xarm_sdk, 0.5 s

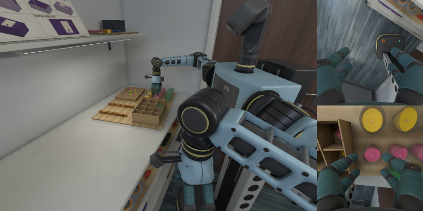R 355 -490 109, 0 1 -100, -33 -94 -1, 44, tips 18 -30 131, 19 30 131, -19 30 131, -19 -30 131. L 331 330 209, 0 0 -100, 0 -100 0, 76, tips 19 46 131, 19 -46 131, -19 -46 131, -19 46 131. Base. Camera 423 534 555, -7 -87 -48, -100 8 1
right.set_servo_cartesian([354.6, -489.9, 108.9, -179.6, -0.1, -19.2])
right.set_gripper_position(334)
right.move_thumb(18.3, -30.1, 131.1)
right.move_index(18.6, 30.1, 131.0)
right.move_middle(-18.6, 29.7, 131.2)
right.move_ring(-18.6, -29.7, 131.1)
left.set_servo_cartesian([331.2, 329.7, 209.0, 179.9, 0.2, -0.1])
left.set_gripper_position(582)
left.move_thumb(18.6, 46.4, 131.2)
left.move_index(18.6, -46.3, 131.0)
left.move_middle(-18.6, -46.1, 131.2)
left.move_ring(-18.6, 46.2, 131.5)
base.move(0.0, 0.0, 0.0)

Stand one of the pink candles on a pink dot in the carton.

right.set_servo_cartesian([354.9, -496.3, 99.7, -180.0, -0.4, -19.2])
right.move_thumb(18.3, -29.7, 131.1)
right.move_index(18.6, 29.8, 131.0)
right.move_middle(-18.6, 29.4, 131.2)
left.set_servo_cartesian([331.5, 330.0, 208.9, 179.9, 0.1, -0.1])
left.set_gripper_position(579)
left.move_thumb(18.6, 46.2, 131.3)
left.move_index(18.6, -46.0, 131.1)
left.move_middle(-18.6, -46.8, 131.5)
left.move_ring(-18.6, 46.6, 131.5)
